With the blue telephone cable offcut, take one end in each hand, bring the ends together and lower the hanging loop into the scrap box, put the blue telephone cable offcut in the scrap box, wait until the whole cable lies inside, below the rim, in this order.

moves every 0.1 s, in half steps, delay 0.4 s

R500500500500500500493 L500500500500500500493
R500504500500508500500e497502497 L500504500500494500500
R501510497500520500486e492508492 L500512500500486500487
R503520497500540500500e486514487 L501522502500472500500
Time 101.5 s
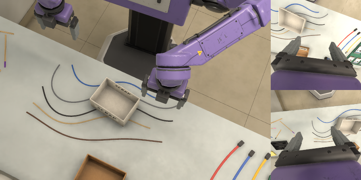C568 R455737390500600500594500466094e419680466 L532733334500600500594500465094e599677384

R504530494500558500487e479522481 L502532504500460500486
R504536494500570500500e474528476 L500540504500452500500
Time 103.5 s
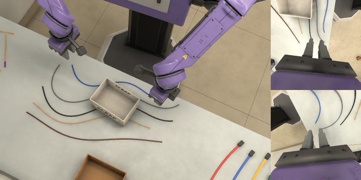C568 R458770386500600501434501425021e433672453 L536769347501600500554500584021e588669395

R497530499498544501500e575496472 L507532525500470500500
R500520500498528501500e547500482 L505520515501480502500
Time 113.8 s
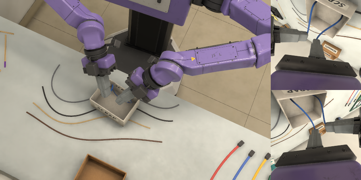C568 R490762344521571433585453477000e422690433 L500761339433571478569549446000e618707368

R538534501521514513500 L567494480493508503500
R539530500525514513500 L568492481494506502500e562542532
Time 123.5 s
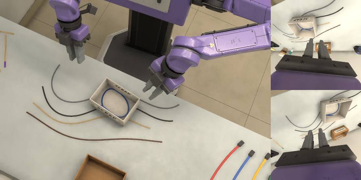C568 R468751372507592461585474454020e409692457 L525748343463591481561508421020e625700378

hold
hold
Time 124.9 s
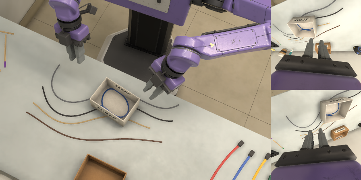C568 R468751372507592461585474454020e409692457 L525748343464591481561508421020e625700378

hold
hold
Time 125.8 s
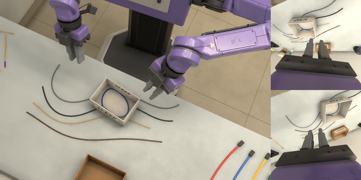C568 R468751372507592461585474454020e409692457 L525748343464591481561508421020e625700378

done
